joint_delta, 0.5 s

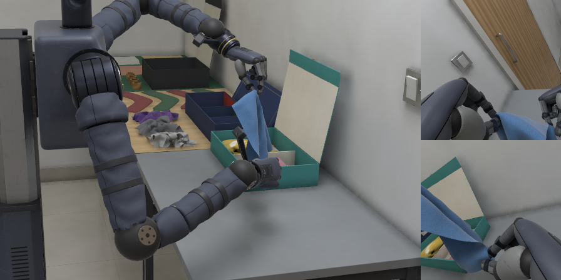R joints 9 27 -24 110 63 -38 38, 504 -35 954, 0 91 -41, 100 3 7, 0, tips 15 39 125, 17 52 126, 6 45 63, -10 43 56, -22 42 51. L joints 120 48 -117 118 78 -22 35, 524 54 1145, 19 -31 -93, -62 69 -36, 0, tips 16 -41 123, 17 -56 124, 6 -45 63, -10 -43 56, -22 -42 51. Torso joints 742. Base. Camera -38 -1567 1556, 25 92 -31, 97 -25 2

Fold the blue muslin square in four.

R540578540554497440512500t502518494i503484494m500500500r500500500l500500500 L491547463490566497524500t500491497i502509497m500500500r500500500l501500501 T499 B500500500
